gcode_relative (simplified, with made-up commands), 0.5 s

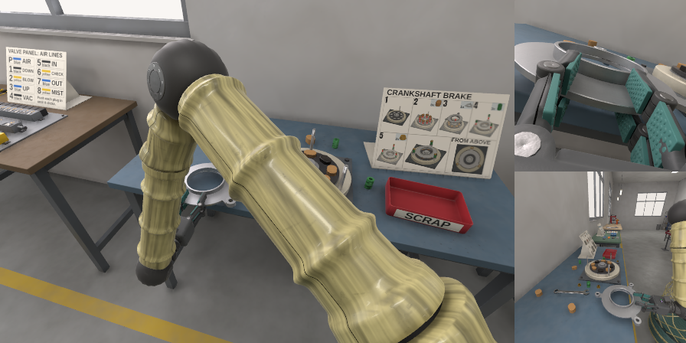R 736 9 39, 85 -52 8, -52 -86 0, 49. Base. Camera 135 -24 608, 75 -22 -62, -28 -96 0

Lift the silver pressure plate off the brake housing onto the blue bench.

G91 G1 X-0.2 Y0.9 Z-30.5 A1.1 B2.0 C-0.2 S48.8
